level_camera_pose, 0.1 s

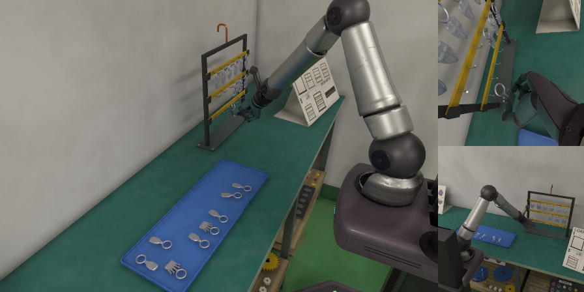R 54 556 1104, -81 58 12, 45 46 77, 16, tips 17 25 107, 18 68 107, 6 45 63, -10 42 56, -22 42 51. Base. Camera 1496, -1 54 84, 100 1 0
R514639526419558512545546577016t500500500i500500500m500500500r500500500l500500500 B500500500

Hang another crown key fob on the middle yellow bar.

R518633544418547533547521586001t501511496i502489496m500499500
